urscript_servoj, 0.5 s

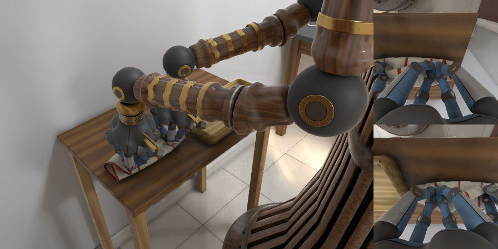R joints -76 5 33 79 -14 -79 25, 470 79 52, 19 -9 -98, 93 34 15, 3, tips 0 -12 181, 13 1 182, 1 10 183, -9 0 183. L joints -67 -13 53 90 13 -71 -57, 533 213 50, 19 -9 -98, -33 93 -15, 1, tips 0 11 181, 14 -1 180, 1 -10 183, -9 0 183. Torso joints 686. Base. Camera 124 756 679, 31 -73 -61, -93 -37 -4
servoj([-1.3194, 0.0874, 0.5776, 1.3760, -0.2447, -1.3724, 0.4362]) # right
rq_move(251) # right
set_thumb([0.000, -0.012, 0.181]) # right
set_index([0.013, 0.001, 0.182]) # right
set_middle([0.001, 0.010, 0.183]) # right
set_ring([-0.009, 0.000, 0.183]) # right
servoj([-1.1741, -0.2203, 0.9315, 1.5721, 0.2216, -1.2347, -1.0021]) # left
rq_move(254) # left
set_thumb([0.000, 0.011, 0.181]) # left
set_index([0.014, -0.001, 0.180]) # left
set_middle([0.001, -0.010, 0.183]) # left
set_ring([-0.009, 0.000, 0.183]) # left
set_torso([0.686])
set_base([0.000, 0.000, 0.0000])

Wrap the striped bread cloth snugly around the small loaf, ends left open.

servoj([-1.2736, 0.1077, 0.5963, 1.3794, -0.2525, -1.3791, 0.3699]) # right
rq_move(255) # right
set_thumb([0.000, -0.004, 0.177]) # right
set_index([0.003, 0.000, 0.177]) # right
set_middle([0.000, -0.003, 0.177]) # right
set_ring([0.003, 0.000, 0.178]) # right
servoj([-1.1778, -0.1284, 1.0082, 1.5455, 0.1660, -1.2733, -1.0712]) # left
rq_move(255) # left
set_thumb([0.000, 0.002, 0.177]) # left
set_index([0.004, 0.000, 0.175]) # left
set_middle([0.000, 0.003, 0.177]) # left
set_ring([0.005, 0.000, 0.177]) # left
set_base([0.000, 0.000, 0.0003])
